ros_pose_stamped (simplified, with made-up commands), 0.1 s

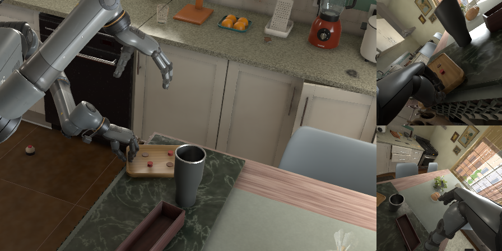R 532 -221 1518, 0 0 -100, 100 0 0, 96, tips 17 -13 122, 29 106 124, 6 107 125, -18 107 121. L 463 141 986, 24 3 -97, -96 -12 -24, 4, tips 17 -34 123, 24 -54 125, 6 -55 124, -13 -54 121. Camera 640 -1405 2175, 1 83 -55, 99 5 9
right_pose: {position: {x: 0.5316, y: -0.2211, z: 1.5181}, orientation: {x: -0.707, y: -0.707, z: 0.000, w: 0.000}}
right_gripper: {position: 0.0960}
right_thumb: {thumb_x: 0.0168, thumb_y: -0.0127, thumb_z: 0.1219}
right_index: {index_x: 0.0291, index_y: 0.1059, index_z: 0.1235}
right_middle: {middle_x: 0.0056, middle_y: 0.1070, middle_z: 0.1246}
right_ring: {ring_x: -0.0180, ring_y: 0.1068, ring_z: 0.1211}
left_pose: {position: {x: 0.4629, y: 0.1407, z: 0.9859}, orientation: {x: -0.743, y: 0.658, z: -0.080, w: 0.092}}
left_gripper: {position: 0.0037}
left_thumb: {thumb_x: 0.0166, thumb_y: -0.0344, thumb_z: 0.1232}
left_index: {index_x: 0.0241, index_y: -0.0543, index_z: 0.1248}
left_middle: {middle_x: 0.0056, middle_y: -0.0549, middle_z: 0.1243}
left_ring: {ring_x: -0.0131, ring_y: -0.0535, ring_z: 0.1214}

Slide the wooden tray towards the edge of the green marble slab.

right_pose: {position: {x: 0.5317, y: -0.2210, z: 1.5181}, orientation: {x: -0.707, y: -0.707, z: 0.000, w: 0.000}}
left_pose: {position: {x: 0.4336, y: 0.1337, z: 0.9848}, orientation: {x: -0.757, y: 0.642, z: -0.078, w: 0.094}}
left_gripper: {position: 0.0000}
left_thumb: {thumb_x: 0.0187, thumb_y: -0.0476, thumb_z: 0.1188}
left_index: {index_x: 0.0232, index_y: -0.0465, index_z: 0.1218}
left_middle: {middle_x: 0.0056, middle_y: -0.0528, middle_z: 0.1231}
left_ring: {ring_x: -0.0130, ring_y: -0.0516, ring_z: 0.1213}
